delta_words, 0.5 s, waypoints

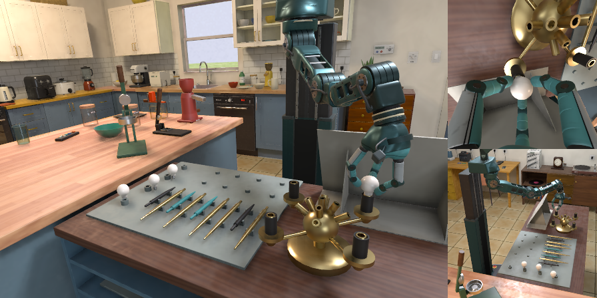R 329 312 626, -11 97 24, -40 -26 88, 36, tips 0 -27 152, 22 13 151, -23 13 152. Base. Camera 481, -2 31 95, 100 6 0

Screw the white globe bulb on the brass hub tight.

R right 1 up 1 cw 1 open 5t500497500i502502500m499501500 B500500500
